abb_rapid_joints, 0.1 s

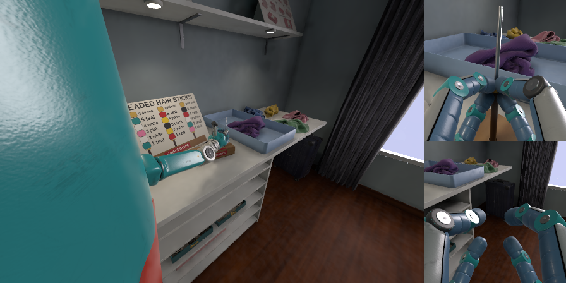R joints 5 29 -73 109 -86 -42 -123, 320 -29 147, 85 53 0, 38 -61 -70, 30, tips 0 -22 123, 22 0 123, 0 21 123, -22 0 123. L joints 5 18 12 66 -122 -23 -81, 512 585 120, 85 53 5, 33 -60 73, 6, tips 0 8 122, 8 0 122, 0 -11 122, -11 0 121. Torso joints 564. Base. Head 58 28. Camera 124 77 407, 47 75 -47, 85 -53 0
T_ROB_R: MoveAbsJ [4.7,29.4,-72.6,108.5,-86.2,-42.4,-123.4], vmax, fine, tool0;
T_ROB_R: g_MoveTo 29.5;
T_ROB_R: Set_thumb [0.0,-21.7,123.1];
T_ROB_R: Set_index [21.5,0.0,123.0];
T_ROB_R: Set_middle [0.0,21.2,123.2];
T_ROB_R: Set_ring [-21.5,0.0,123.0];
T_ROB_L: MoveAbsJ [4.6,18.1,12.1,66.1,-122.4,-23.1,-81.3], vmax, fine, tool0;
T_ROB_L: g_MoveTo 5.9;
T_ROB_L: Set_thumb [0.0,8.4,122.0];
T_ROB_L: Set_index [8.4,0.0,121.5];
T_ROB_L: Set_middle [0.0,-10.9,121.8];
T_ROB_L: Set_ring [-11.4,0.0,121.5];
Set_torso [564.3];
Set_base [0.0,0.0,0.0];
Set_head [58.1,28.0];

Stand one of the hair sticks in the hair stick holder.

T_ROB_R: g_MoveTo 29.4;
T_ROB_R: Set_thumb [0.0,-21.8,122.8];
T_ROB_R: Set_index [21.3,0.0,123.2];
T_ROB_R: Set_middle [0.0,21.5,123.3];
T_ROB_R: Set_ring [-21.3,0.0,123.2];
T_ROB_L: MoveAbsJ [4.6,18.0,12.1,66.1,-122.4,-23.1,-81.3], vmax, fine, tool0;
T_ROB_L: g_MoveTo 24.9;
T_ROB_L: Set_thumb [0.0,18.6,123.0];
T_ROB_L: Set_index [18.4,0.0,123.0];
T_ROB_L: Set_middle [0.0,-18.9,122.9];
T_ROB_L: Set_ring [-19.5,0.0,123.5];
